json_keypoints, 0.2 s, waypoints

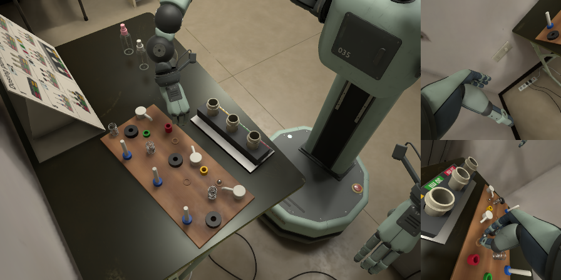R 503 -252 81, 0 -1 -100, 36 93 -1, 4, tips 13 26 104, 13 48 105, 6 37 59, -9 34 53. L 487 281 216, 0 0 -100, -100 0 0, 81, tips 13 10 103, 18 -89 104, 3 -89 105, -11 -90 102. Base. Camera 845 209 827, -39 -40 -83, -73 69 1
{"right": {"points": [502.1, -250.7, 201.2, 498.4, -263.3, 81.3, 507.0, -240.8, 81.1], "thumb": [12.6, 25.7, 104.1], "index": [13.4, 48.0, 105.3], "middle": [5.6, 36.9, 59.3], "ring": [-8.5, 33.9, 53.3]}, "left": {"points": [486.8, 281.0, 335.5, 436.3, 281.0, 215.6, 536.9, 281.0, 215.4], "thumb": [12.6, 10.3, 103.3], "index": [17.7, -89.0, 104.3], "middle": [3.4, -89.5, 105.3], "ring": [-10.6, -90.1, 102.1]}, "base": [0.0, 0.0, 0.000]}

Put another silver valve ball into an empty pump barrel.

{"right": {"points": [460.7, -243.0, 219.6, 456.1, -253.0, 99.7, 465.9, -235.7, 99.5], "thumb": [12.7, 29.0, 103.5], "index": [13.4, 44.8, 104.4], "middle": [5.6, 36.7, 60.0], "ring": [-8.5, 33.9, 53.1]}, "left": {"points": [486.2, 280.9, 335.8, 435.9, 280.9, 215.8, 536.5, 280.9, 215.8]}, "base": [-0.1, 0.2, 0.000]}
